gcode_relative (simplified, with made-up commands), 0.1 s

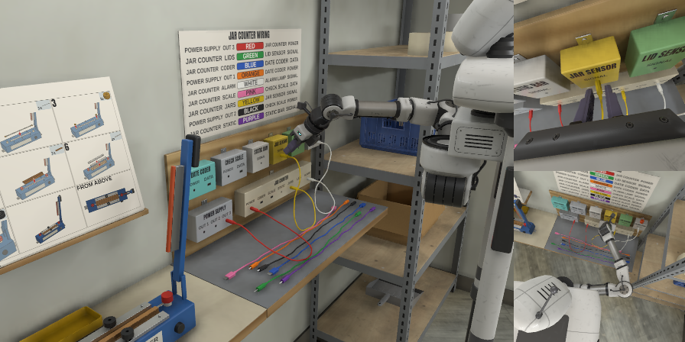R 759 -228 251, 68 -12 -73, -17 -99 0, 21. Base. Camera 174 1096 654, 45 -83 -32, -88 -47 -1

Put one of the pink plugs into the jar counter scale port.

G91 G1 X-17.4 Y-1.4 Z2.1 A0.0 B0.0 C-3.4 S30.7
